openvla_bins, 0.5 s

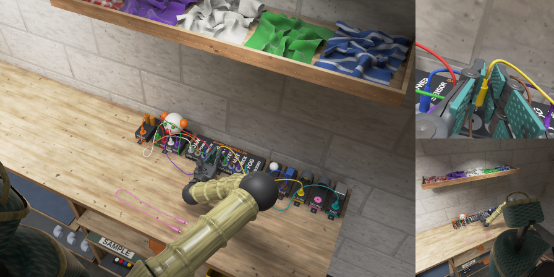R 40 66 1686, 43 -68 59, 90 32 -29, 11. Camera 2249, 0 -66 -75

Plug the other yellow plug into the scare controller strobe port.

129 139 140 128 128 128 1
